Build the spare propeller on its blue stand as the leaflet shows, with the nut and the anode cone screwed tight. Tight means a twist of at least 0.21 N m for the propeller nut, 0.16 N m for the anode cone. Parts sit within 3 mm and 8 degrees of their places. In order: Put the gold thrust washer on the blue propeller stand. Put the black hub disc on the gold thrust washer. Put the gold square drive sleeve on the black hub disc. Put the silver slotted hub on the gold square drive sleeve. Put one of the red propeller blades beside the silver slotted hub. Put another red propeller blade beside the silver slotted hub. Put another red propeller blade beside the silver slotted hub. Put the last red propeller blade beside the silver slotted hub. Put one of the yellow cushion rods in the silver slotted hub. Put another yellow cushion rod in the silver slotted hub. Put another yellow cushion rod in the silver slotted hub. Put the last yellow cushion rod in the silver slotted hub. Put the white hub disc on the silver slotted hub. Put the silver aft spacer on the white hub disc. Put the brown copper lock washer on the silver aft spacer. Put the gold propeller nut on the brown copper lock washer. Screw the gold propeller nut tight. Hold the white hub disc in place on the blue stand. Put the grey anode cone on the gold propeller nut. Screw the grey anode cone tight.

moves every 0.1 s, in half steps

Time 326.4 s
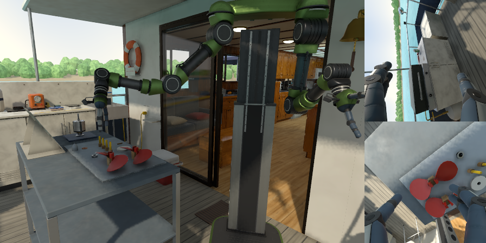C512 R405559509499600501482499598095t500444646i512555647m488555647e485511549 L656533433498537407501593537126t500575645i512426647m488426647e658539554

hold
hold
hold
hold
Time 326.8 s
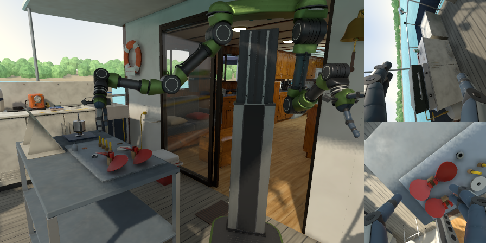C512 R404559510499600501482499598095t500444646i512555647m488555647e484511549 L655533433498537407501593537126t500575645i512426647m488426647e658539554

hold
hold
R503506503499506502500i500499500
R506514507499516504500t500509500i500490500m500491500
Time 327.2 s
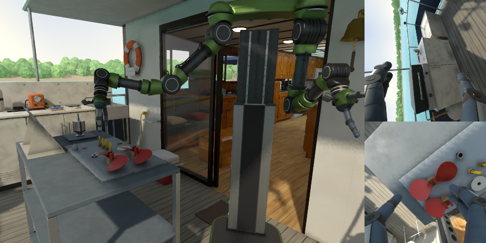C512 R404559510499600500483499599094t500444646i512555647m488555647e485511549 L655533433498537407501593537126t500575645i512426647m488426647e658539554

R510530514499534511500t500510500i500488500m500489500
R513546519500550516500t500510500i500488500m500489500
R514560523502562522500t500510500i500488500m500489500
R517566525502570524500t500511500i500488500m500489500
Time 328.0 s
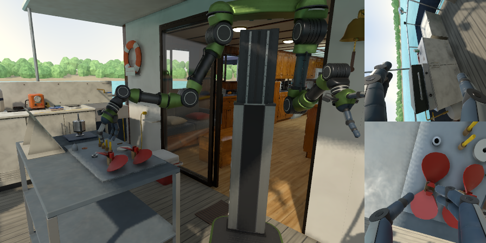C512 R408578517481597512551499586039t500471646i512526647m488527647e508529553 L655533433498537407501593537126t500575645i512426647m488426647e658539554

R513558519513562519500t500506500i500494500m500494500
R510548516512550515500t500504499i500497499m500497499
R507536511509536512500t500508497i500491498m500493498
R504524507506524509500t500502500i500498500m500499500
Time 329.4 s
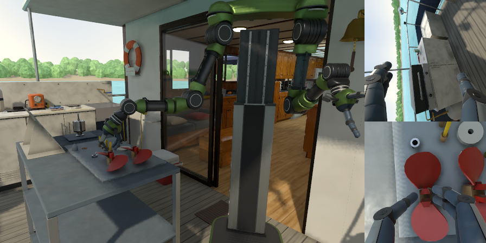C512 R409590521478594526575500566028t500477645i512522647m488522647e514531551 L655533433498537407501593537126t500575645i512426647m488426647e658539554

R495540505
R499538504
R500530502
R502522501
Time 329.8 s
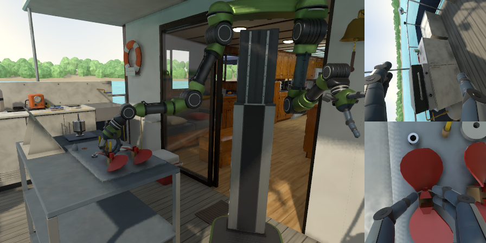C512 R408596521478594526576500565028t500477645i512522647m488522647e513531551 L655533433498537407501593537126t500575645i512426647m488426647e658539554

hold
hold
hold
hold
Rt500504500i500496500m500496500
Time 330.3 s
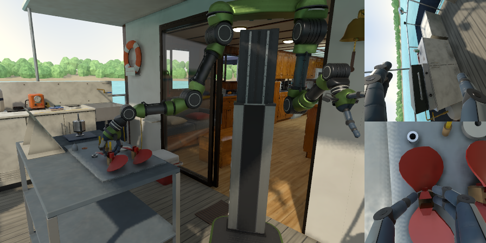C512 R408597521478594526576500565028t500477645i512522647m488522647e513530551 L655533433498537407501593537126t500575645i512426647m488426647e658539554

Rt500510500i500495500m500490500
Rt500505500i500495500m500495500
Rt500505500i500495500m500495500
R500502502t500499500i500495500m500499500
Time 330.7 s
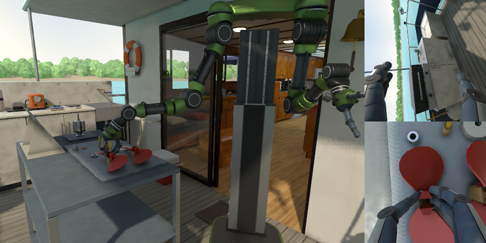C512 R408597521478594526576500565017t500482646i512516647m488516647e512530551 L655533433498537407501593537126t500575645i512426647m488426647e658539554

Rt500502500i500499500
Rt500507498i500498499m500495499
Rt500512495i500495497m500492497
Rt500514494i500492497m500489496
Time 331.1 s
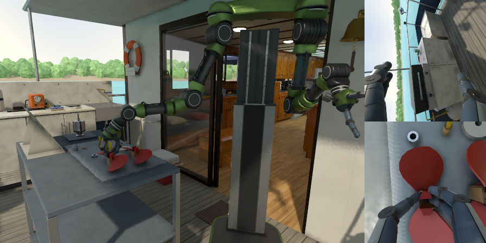C512 R408597521478594526576500565014t500483646i512514646m488515647e512530551 L655533433498537407501593537126t500575645i512426647m488426647e658539554

R502494501m500491496
R502486501t500513495i500492497m500490496
R502468501
R502452501
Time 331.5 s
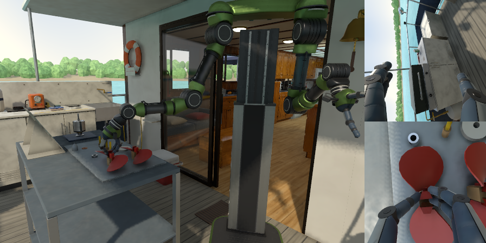C512 R408595521478594526576500565013t500484645i512514646m488514646e513531551 L655533433498537407501593537126t500575645i512426647m488426647e658539554

R502440501
R502438501
R500448502
R500462502
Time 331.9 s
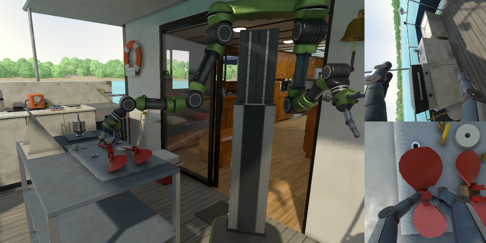C512 R408585521478594525576500565013t500485645i512514646m488515647e514531551 L655533433498537407501593537126t500575645i512426647m488426647e658539554

R500478500
hold
R500496500
hold
hold
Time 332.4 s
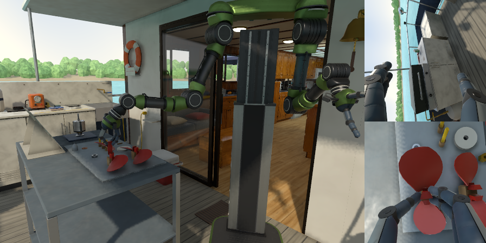C512 R408583521478594526576500565013t500485645i512514646m488515647e513531551 L655533433498537407501593537126t500575645i512426647m488426647e658539554

R502486501
R502470501
R502448501
R500438502
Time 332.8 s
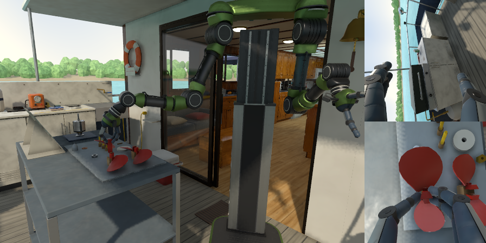C512 R408579521478594526576500565013t500485645i512514646m488515647e513531551 L655533433498537407501593537126t500575645i512426647m488426647e658539554

R500440502
R500454502
hold
hold
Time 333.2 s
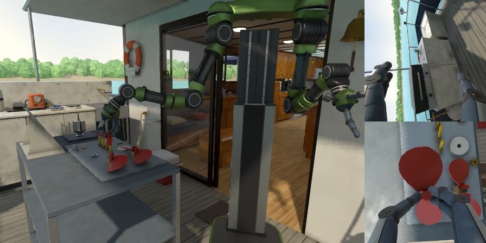C512 R408571521478594525576500565013t500485645i512514646m488515647e513531551 L655533433498537407501593537126t500575645i512426647m488426647e658539554

hold
hold
B499498500
B495493500
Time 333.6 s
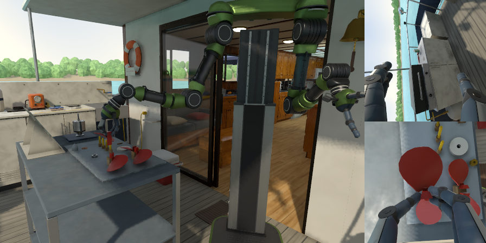C512 R408570521478594526576500565013t500485645i512514646m488515647e512531551 L655533434498537407501593537126t500575645i512426647m488426647e658539554

B490485500
B484477500
R498502507 B479469500
B474462500
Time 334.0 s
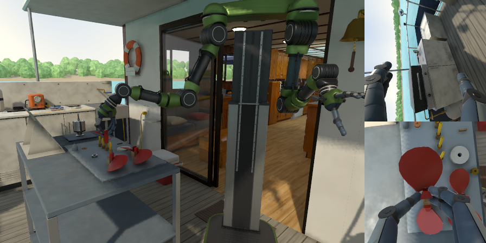C512 R400570531478594526576500565013t500485645i512514646m488515647e506531559 L647533443498537407501593537126t500575645i512426647m488426647e651539562

B471456500
B467451501
B464447501
B461443500
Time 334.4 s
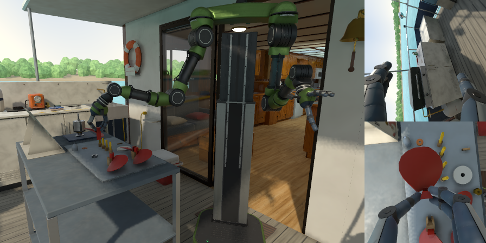C512 R383570548478594526576500565013t500485645i512514646m488515647e490531576 L630533461498537407501593537126t500575645i512426647m488426647e635539579

B460440500
B459439500
B459439500
B459440500
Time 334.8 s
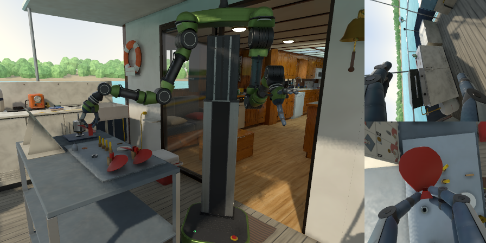C512 R362570571478594526576500565013t500485645i512514646m488515647e470531598 L609533484498537407501593537126t500575645i512426647m488426647e615539601

B460442501
B463445501
B466449500
B470454500
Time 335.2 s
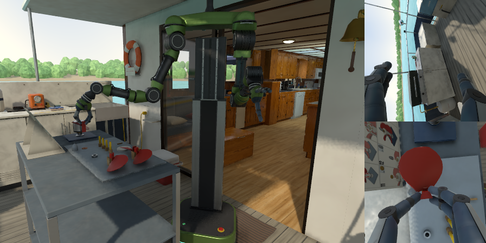C512 R344570591478594525576500566013t500485645i512514646m488515647e451531618 L592532504498537407501593537126t500575645i512426647m488426647e596539622

B473461500
B478468500
B483475500
B488483500
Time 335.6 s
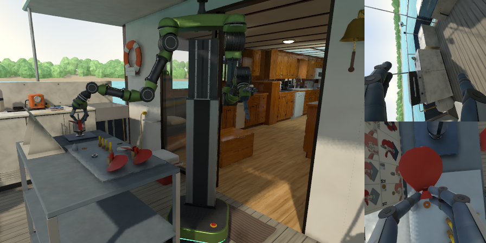C512 R335570601478594525576500566013t500485645i512514646m488515647e440531631 L582532514498537407501593537126t500575645i512426647m488426647e585539634

B494491500
hold
hold
Rt500511496i500491497m500489496
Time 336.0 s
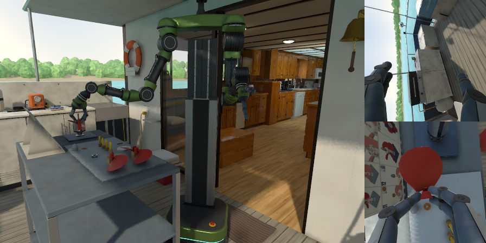C512 R334570602478594526575500566013t500485645i512514646m488515647e438531633 L581533515498537407501593537126t500575645i512426647m488426647e583539636

hold
hold
hold
hold
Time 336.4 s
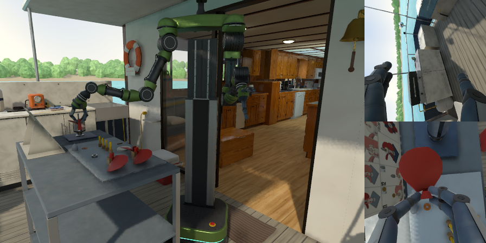C512 R333570603478594525576500566013t500484645i512514646m488515647e438531633 L580533516498537407501593537126t500575645i512426647m488426647e583539636

hold
R498488509
R491474521
R474456550500502500500
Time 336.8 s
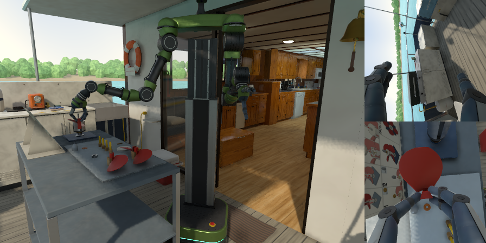C512 R332568604478594525576500566013t500484645i512514646m488515647e437530633 L581533516498537407501593537126t500575645i512426647m488426647e583539636

R457444581502504500500
R441436608502506500500
R431434625504506501500
R427438634
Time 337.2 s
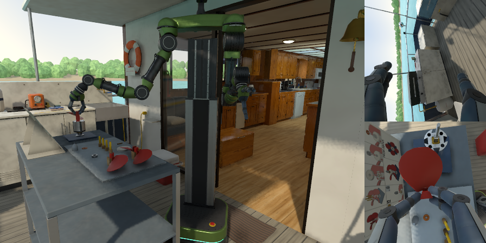C512 R323558621479594527577499563013t500484645i512514646m488515647e431527636 L581533516498537407501593537126t500575645i512426647m488426647e583539636

R426444639504504501500
R425450643504504499500
R423458643
R421468644504502499500
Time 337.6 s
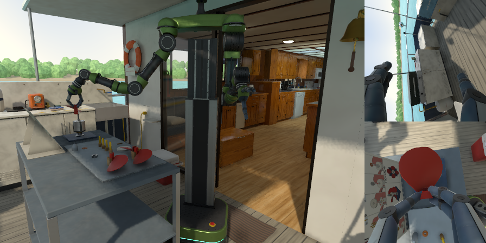C512 R309550644480594529579497562013t500484645i512514646m488515647e419521643 L581533516498537407501593537126t500575645i512426647m488426647e583539636

R423482643504500501500
R426502640
R432524631
R447546602502500501500
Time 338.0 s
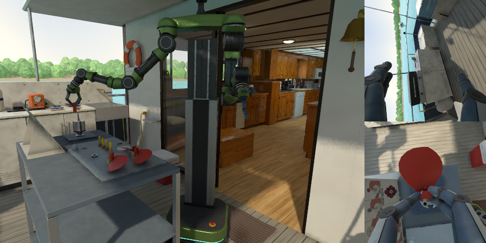C512 R297551666480593531579496562013t500484645i512514646m488515647e408511652 L581533516498537407501593537126t500575645i512426647m488426647e583539636

R464560569
R482558535
R494546516
R499526504
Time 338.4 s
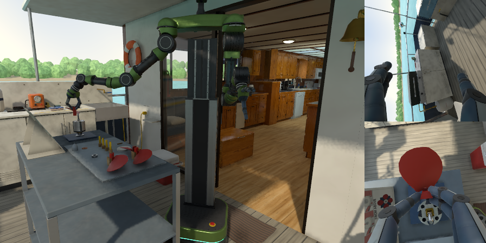C512 R293560673480593532579496562013t500484645i512514646m488515647e404506656 L580533516498537407501593537126t500575645i512426647m488426647e583539636

hold
R502504500
hold
hold
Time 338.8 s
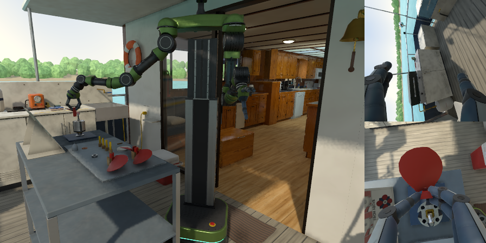C512 R293561673480593532579496562013t500484645i512514646m488515647e404506656 L580533516498537407501593537126t500575645i512426647m488426647e583539636

hold
R511502493
R521506484
R534514473500498500500
R541520465
